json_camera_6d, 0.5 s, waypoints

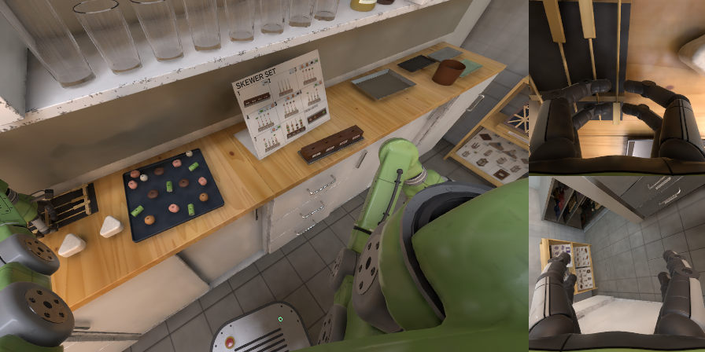R 510 86 638, 73 55 41, -69 62 38, 126, tips 18 -74 147, 18 74 147, -18 74 147, -18 -74 147. L -681 159 689, -1 61 79, 53 68 -51, 14, tips 18 15 131, 18 -15 130, -18 -15 130, -18 15 130. Base. Head -21 53. Camera 662, 0 -60 -80
{"right": {"position": [0.510, 0.086, 0.638], "rotation": [0.047, 0.554, -0.831, -0.686, 0.623, 0.377], "gripper": 0.126, "thumb": [0.018, -0.074, 0.147], "index": [0.018, 0.074, 0.147], "middle": [-0.018, 0.074, 0.147], "ring": [-0.018, -0.074, 0.147]}, "left": {"position": [-0.681, 0.159, 0.689], "rotation": [0.850, -0.414, 0.326, 0.526, 0.679, -0.512], "gripper": 0.014, "thumb": [0.018, 0.015, 0.131], "index": [0.018, -0.015, 0.130], "middle": [-0.018, -0.015, 0.130], "ring": [-0.018, 0.015, 0.130]}, "base": [0.000, 0.000, 0.000], "head": [-0.364, 0.925]}

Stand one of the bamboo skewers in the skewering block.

{"right": {"position": [0.510, 0.086, 0.638], "rotation": [0.050, 0.559, -0.828, -0.690, 0.619, 0.376], "gripper": 0.126, "thumb": [0.018, -0.074, 0.147], "index": [0.018, 0.074, 0.147], "middle": [-0.018, 0.074, 0.147], "ring": [-0.018, -0.074, 0.147]}, "left": {"position": [-0.681, 0.159, 0.690], "rotation": [0.850, -0.413, 0.326, 0.526, 0.681, -0.510], "gripper": 0.003, "thumb": [0.018, 0.009, 0.131], "index": [0.018, -0.010, 0.130], "middle": [-0.018, -0.010, 0.130], "ring": [-0.018, 0.010, 0.130]}, "base": [-0.001, 0.001, 0.000], "head": [-0.364, 0.925]}
